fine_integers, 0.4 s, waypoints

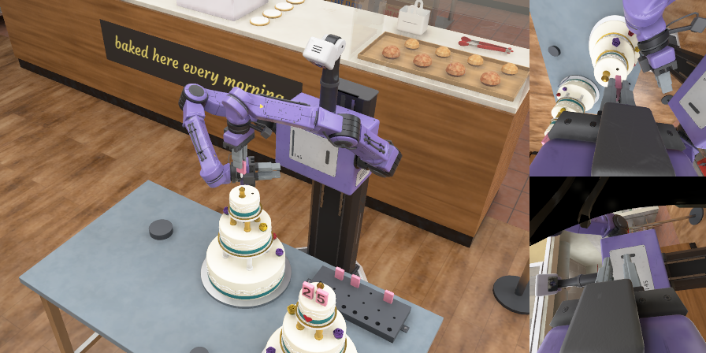R 327 -21 1070, -66 75 0, 0 0 -100, 22. L 485 -50 1186, 0 0 -100, -100 -5 0, 11. Base. Camera 1544 808 2202, -64 -46 -62, -59 81 1
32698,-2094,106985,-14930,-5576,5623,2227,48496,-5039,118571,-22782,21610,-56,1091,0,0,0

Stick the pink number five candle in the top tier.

32698,-2078,106982,-14930,-5576,5626,2227,48479,-4867,115027,-22745,21767,-79,0,1,0,0
